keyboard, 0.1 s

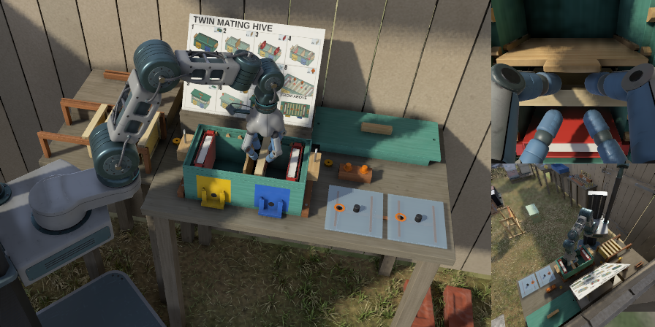R 73 1072 1133, 0 100 0, 83 0 56, 40, tips 0 -30 157, 30 0 157, 0 30 157, -30 0 157. Base. Camera 1223, 1 70 71, 100 -2 0

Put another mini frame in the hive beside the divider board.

> r4
